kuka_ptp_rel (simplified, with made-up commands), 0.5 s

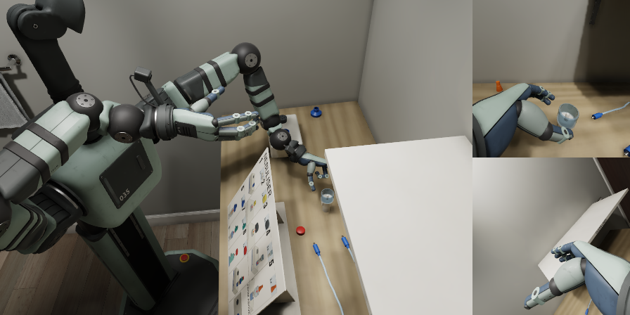R joints 145 22 94 120 64 27 84, 427 86 1379, 39 92 -2, 91 -39 -11, 81, tips 13 -10 103, 18 89 104, 3 90 105, -11 90 102. L joints 119 56 -7 105 -41 24 -7, 524 365 890, 53 -63 -58, -76 -65 1, 59, tips 13 -3 105, 19 -75 105, 5 -74 105, -8 -34 55. Torso joints 745. Base. Camera 717 -341 1755, -42 57 -70, 87 48 -12

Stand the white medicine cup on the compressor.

R: PTP_REL {A1 0.12, A2 -0.09, A3 0.05, A4 0.05, A5 0.12, A6 -0.04, A7 0.18}
L: PTP_REL {A1 -6.30, A2 -2.79, A3 5.55, A4 -2.31, A5 0.41, A6 2.92, A7 1.63}
L: GRIP(44.7)
L: SET_thumb({thumb_x -0.5, thumb_y -4.3, thumb_z 0.0})
L: SET_index({index_x -0.1, index_y 7.7, index_z 0.0})
L: SET_middle({middle_x -0.1, middle_y 8.0, middle_z 0.1})
